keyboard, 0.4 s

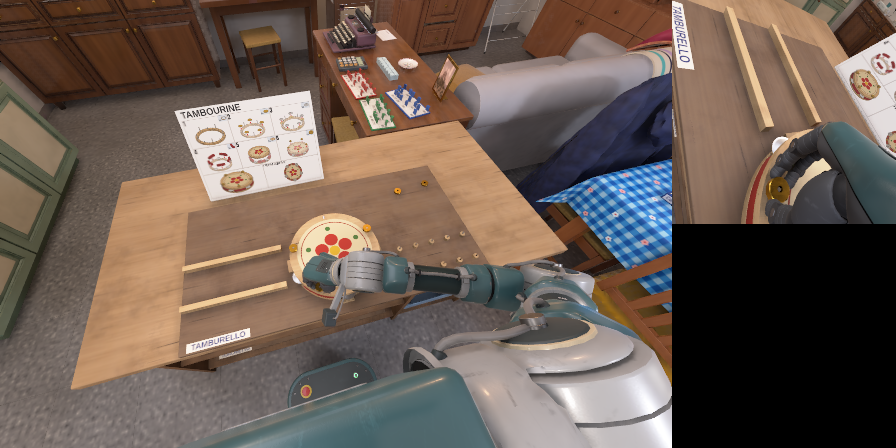R -43 645 216, 1 100 -1, -86 1 50, 17, tips 15 30 124, 24 63 126, 6 62 125, -10 41 56, -22 41 51. Base. Camera 722, 0 84 54, 100 0 0

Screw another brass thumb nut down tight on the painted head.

> a2 r1 e49 x15 thumb 1 1 0 ring -1 2 -1
